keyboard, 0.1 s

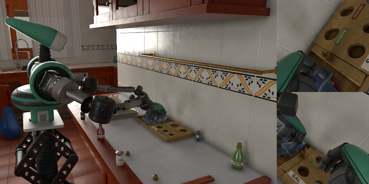R 101 471 1309, 12 93 36, 69 -34 64, 28, tips 15 25 124, 21 68 126, 4 69 125, -13 69 122, -28 70 109. L 96 544 1471, -4 100 1, -100 -4 -4, 15, tips 15 -25 124, 16 -68 125, 6 -43 73, -10 -40 66, -21 -39 59. Base. Camera 591, 0 23 97, 100 1 0

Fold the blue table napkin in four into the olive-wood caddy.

L> f1 z5 thumb 0 3 1 index 0 -5 1 middle 0 0 1 ring 0 1 1
